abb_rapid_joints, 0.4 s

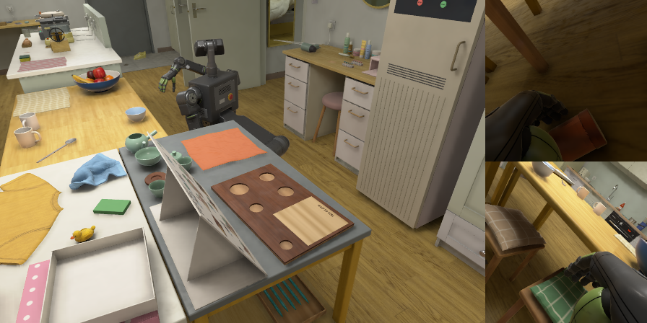R joints 77 31 -57 102 105 -69 -23, 417 19 701, -1 28 -96, -3 96 28, 81, tips 15 -1 125, 21 95 126, 4 95 125, -13 96 121, -27 95 107. L joints -18 1 33 52 129 19 -69, 117 447 31, 17 -6 -98, 1 -100 6, 79, tips 15 0 125, 21 -94 125, 4 -94 125, -13 -96 121, -28 -95 107. Torso joints 17. Base. Camera -1286 1489 1444, 51 -69 -52, -81 -58 -3
T_ROB_R: MoveAbsJ [77.2,30.8,-56.9,102.4,105.1,-68.6,-23.3], vmax, fine, tool0;
T_ROB_R: g_MoveTo 81.0;
T_ROB_R: Set_thumb [14.7,-1.1,124.5];
T_ROB_R: Set_index [20.9,94.8,125.7];
T_ROB_R: Set_middle [4.1,95.0,125.2];
T_ROB_R: Set_ring [-12.6,95.6,121.3];
T_ROB_R: Set_little [-27.3,94.9,107.0];
T_ROB_L: MoveAbsJ [-18.3,0.5,32.8,52.2,129.5,19.3,-69.2], vmax, fine, tool0;
T_ROB_L: g_MoveTo 79.3;
T_ROB_L: Set_thumb [14.9,0.3,124.8];
T_ROB_L: Set_index [21.0,-94.3,125.4];
T_ROB_L: Set_middle [4.0,-93.7,125.0];
T_ROB_L: Set_ring [-12.6,-95.5,121.2];
T_ROB_L: Set_little [-27.7,-95.2,107.0];
Set_torso [17.0];
Set_base [0.0,0.0,0.0];

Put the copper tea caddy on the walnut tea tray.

T_ROB_R: g_MoveTo 80.9;
T_ROB_R: Set_thumb [14.9,-0.2,124.3];
T_ROB_R: Set_index [20.9,95.0,125.7];
T_ROB_R: Set_middle [4.1,95.2,125.2];
T_ROB_R: Set_little [-27.6,96.6,106.8];
T_ROB_L: MoveAbsJ [-18.4,0.3,32.7,52.5,129.5,19.5,-69.2], vmax, fine, tool0;
T_ROB_L: g_MoveTo 49.1;
T_ROB_L: Set_thumb [15.1,-16.0,124.4];
T_ROB_L: Set_index [21.0,-76.4,125.5];
T_ROB_L: Set_middle [4.1,-76.1,125.1];
T_ROB_L: Set_ring [-12.5,-77.0,121.2];
T_ROB_L: Set_little [-27.6,-77.8,108.9];
Set_base [-0.1,-0.2,0.0];
